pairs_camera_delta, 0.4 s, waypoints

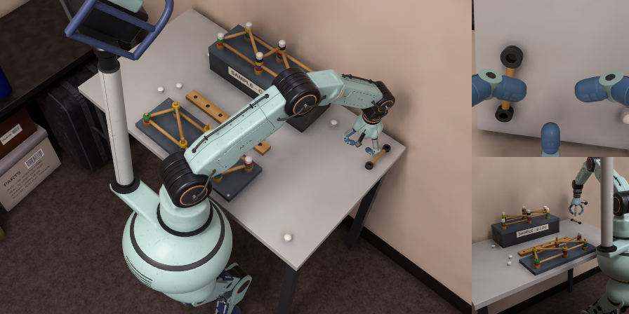R 427 -43 1810, -1 54 84, -50 -73 47, 45, tips 0 -31 132, 27 16 133, -26 15 132. Base. Camera 1576, -1 -55 -83

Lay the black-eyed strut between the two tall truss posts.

position x=+72 y=+22 z=+50 rotation rx=-0.6 ry=-7.6 rz=-13.5 grip=+1 thumb thumb_x=+0 thumb_y=+0 thumb_z=+0 index index_x=+0 index_y=+0 index_z=-1 middle middle_x=+0 middle_y=+0 middle_z=+0
